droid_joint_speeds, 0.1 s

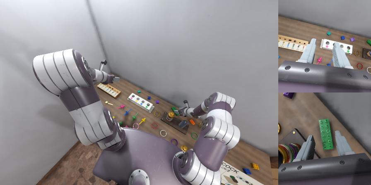R joints 14 61 24 86 108 29 16, 517 -197 65, 39 38 -84, 70 -72 0, 52. L joints 45 -4 23 120 75 37 63, 414 358 418, 70 -12 -70, -18 -98 -1, 43. Torso joints 815. Base. Camera 12 25 902, 56 20 -80, 34 -94 0

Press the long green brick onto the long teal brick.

[0.00, 0.00, 0.00, 0.00, 0.00, 0.00, 0.00, 0.44, 0.00, 0.00, 0.00, 0.00, 0.00, 0.00, 0.00, 0.54, 0.000, 0.000, 0.000, 0.00]
